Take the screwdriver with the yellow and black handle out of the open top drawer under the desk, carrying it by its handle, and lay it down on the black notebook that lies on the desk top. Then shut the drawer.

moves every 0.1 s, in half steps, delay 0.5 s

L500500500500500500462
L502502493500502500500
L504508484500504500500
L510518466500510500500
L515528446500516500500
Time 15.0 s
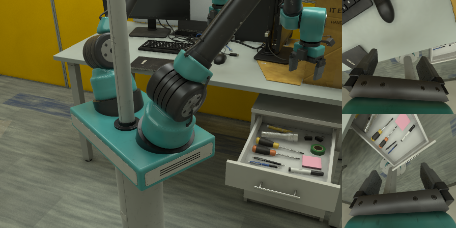C530 R617642562500600500560500420094 L552638681500600500560500420094

L522538428500522500500
L524546413500526500500
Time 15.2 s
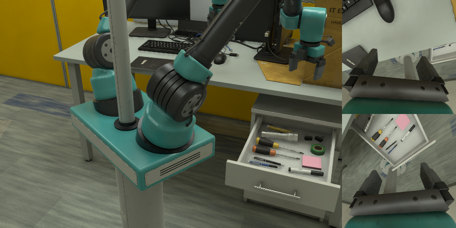C530 R617642562500600500560500420094 L552638681500600500560500420085

L527550406500528500500
L527550406500530500500
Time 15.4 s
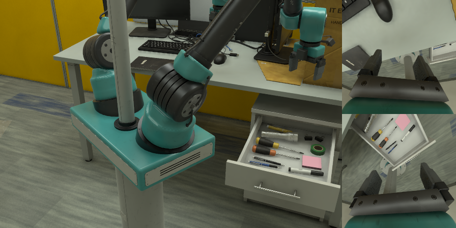C530 R617642562500600500560500420094 L553640677500600500557500418067

L527548408500528500500
L527548408498528501500
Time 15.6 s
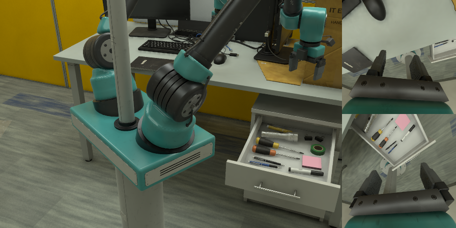C530 R617642562500600500560500420094 L555643670501600500550500414056

L528550410498528501500
L529556414500528500500
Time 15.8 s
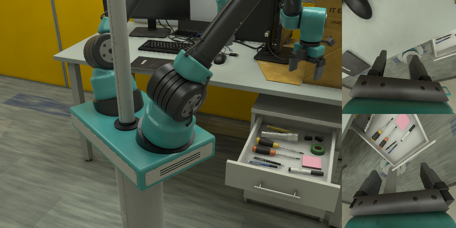C530 R617642562500600500560500420094 L558649659500600501541500409056

L532560417499528498500
L537564420499528498500
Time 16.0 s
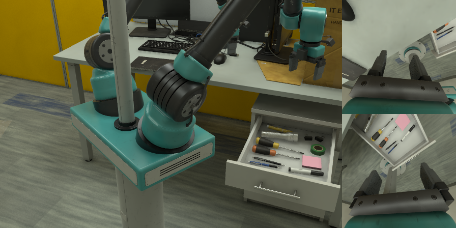C530 R617642562500600500560500420094 L561655649500600501530501405056

L539568428500528500500
L540574433500526500500
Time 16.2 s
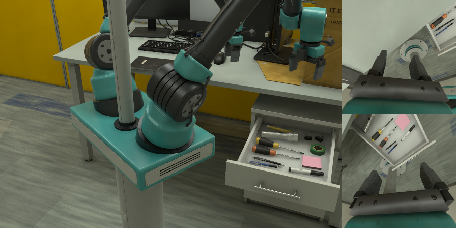C530 R617642562500600500560500420094 L564660639500600500520500402056

L542578441498526501500
L546582446498526501500
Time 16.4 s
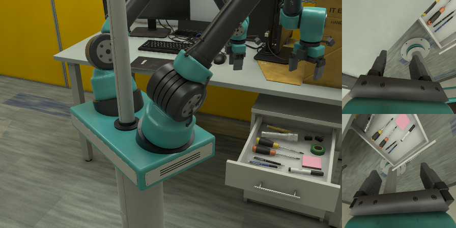C530 R617642562500600500560500420094 L568667630500600500509500400056

L548584454499524498500
L549590460499524498500
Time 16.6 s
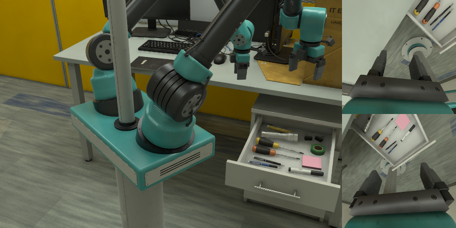C530 R617642562500600500560500420094 L572674621500600500498500400056

L549588468500522500500
L551590474500520500500
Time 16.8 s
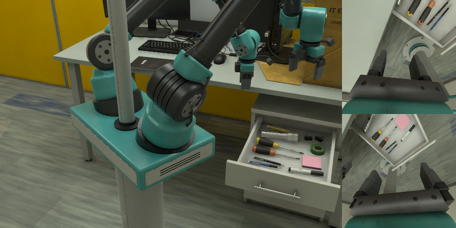C530 R617642562500600500560500420094 L577683615500600500488500401056

L548586479499520498500
L545582484499518498500
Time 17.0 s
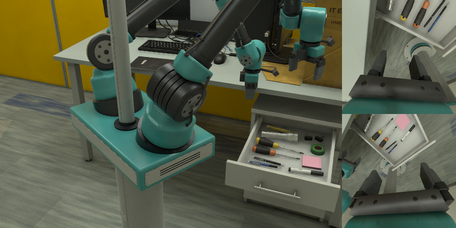C530 R617642562500600500560500420094 L583693609500600500479500402056

L539568490500514500500
L531556492500510500500
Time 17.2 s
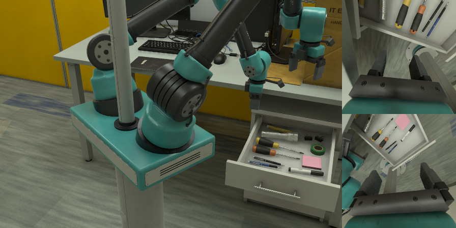C530 R617642562500600500560500420094 L588703606499600500470500405056

L523538494501508498500
L514524496
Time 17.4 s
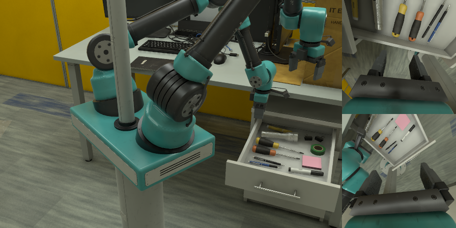C530 R617642562500600500560500420094 L593712603500600500463500407056

L508512498500502500500
hold
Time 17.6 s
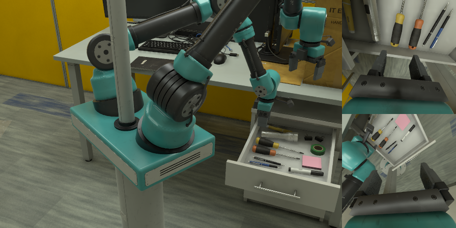C530 R617642562500600500560500420094 L598720602499600500458499409056

hold
L500502500
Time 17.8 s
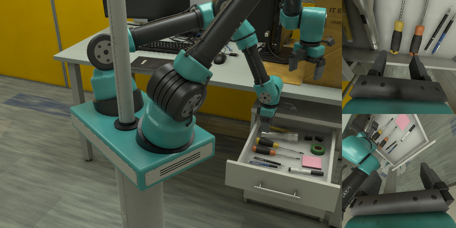C530 R617642562500600500560500420094 L600725601500600500455500411056

L503512503
L503524505
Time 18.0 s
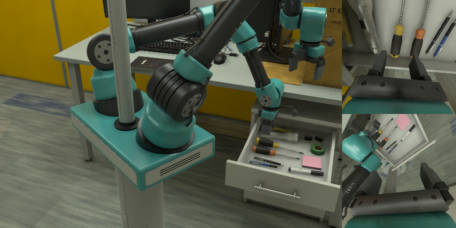C530 R617642562500600500560500420094 L601726601500600500454500411056

L506540507
L510554508499498498500
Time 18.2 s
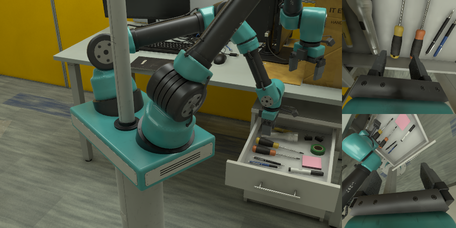C530 R617642562500600500560500420094 L601726601500600500454500411056

L505560505
L503554503
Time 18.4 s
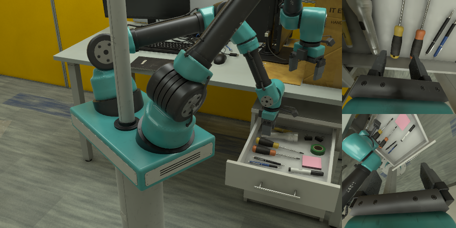C530 R617642562500600500560500420094 L602728601500600500454500411056

L502542501
L502534499
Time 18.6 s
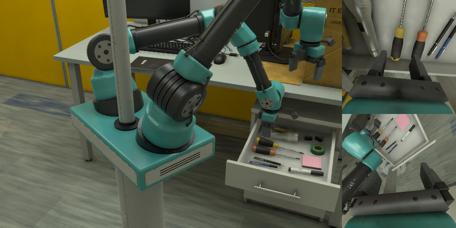C530 R617642562500600500560500420094 L602732602500600500454500411056

L500524500
L500514500
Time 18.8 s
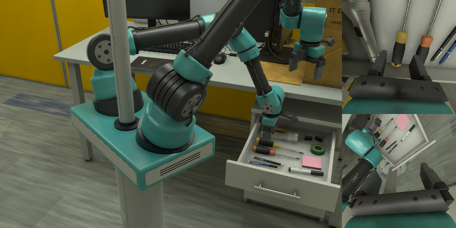C530 R617642562500600500560500420094 L603739602500600500455500411056

hold
hold
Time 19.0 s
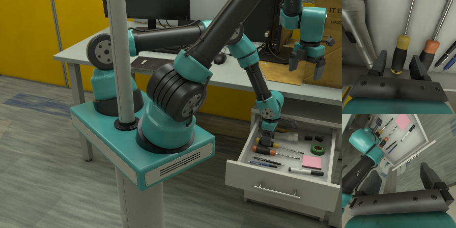C530 R617642562500600500560500420094 L603743603500600500455500411056

hold
L501500502500500500460
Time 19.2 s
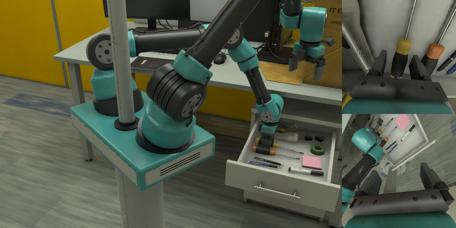C530 R617642562500600500560500420094 L603746603500600500455500411056

L501500502500500500460
L500500500500500500460
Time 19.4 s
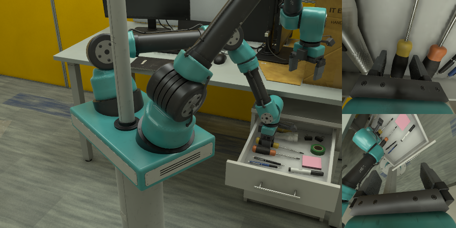C530 R617642562500600500560500420094 L603747602500600500455500411056

L500500500500500500460
L500500500500500500466
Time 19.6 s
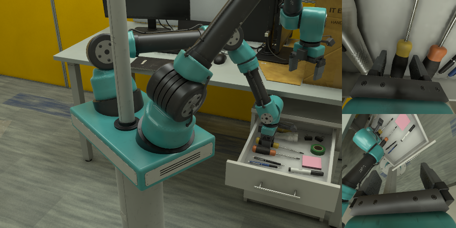C530 R617642562500600500560500420094 L603747602500600500455500411056

hold
hold
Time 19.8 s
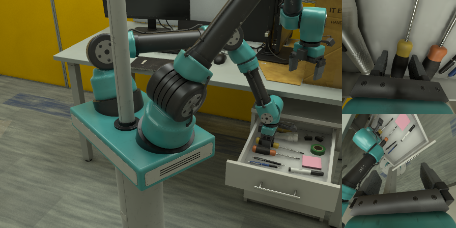C530 R617642562500600500560500420094 L603747603500600500455500411042

hold
L500490500
